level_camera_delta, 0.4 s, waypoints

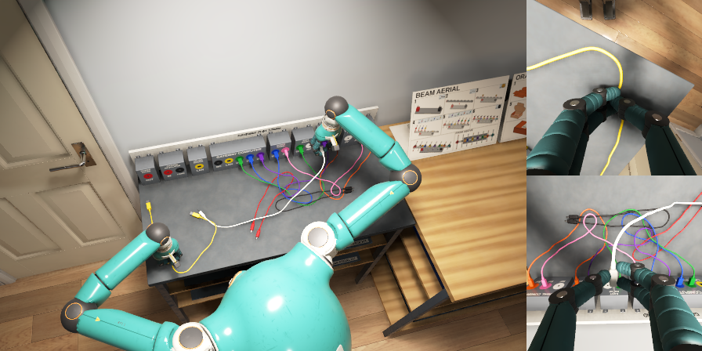R 234 1155 825, -4 100 4, -96 -2 -29, 6, tips 0 -13 145, 12 10 147, -12 10 146. L -300 1368 487, 0 100 0, -81 0 -59, 0, tips 0 2 145, 12 0 146, -12 0 146. Base. Camera 1384, 2 85 53, 100 -2 0

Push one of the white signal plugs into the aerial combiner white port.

R590542546496497500494t500521490i500481491m500485493 L500503500500500500500t500480488i500515492m500516491 B500500500
